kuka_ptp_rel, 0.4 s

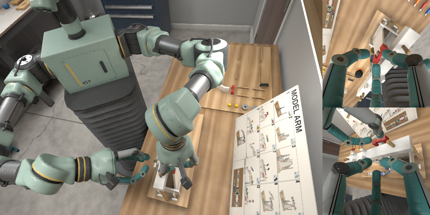R joints 90 21 -77 87 -79 61 -61, 530 112 266, -4 84 -55, 19 -53 -83, 20, tips 0 -18 146, 15 9 147, -16 9 147. L joints 105 33 -86 79 -127 131 -61, 559 206 253, 0 -1 -100, 48 -88 1, 28, tips 0 22 147, 19 -11 147, -19 -11 147. Torso joints 360. Base. Camera 752 177 799, -59 6 -81, 28 95 -13

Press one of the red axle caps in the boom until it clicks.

R: GRIP(19.3)
L: GRIP(23.7)
L: SET_thumb({thumb_x 0.0, thumb_y -0.2, thumb_z 0.0})
L: SET_index({index_x -0.7, index_y 0.5, index_z 0.0})
L: SET_middle({middle_x -1.1, middle_y 0.1, middle_z 0.8})
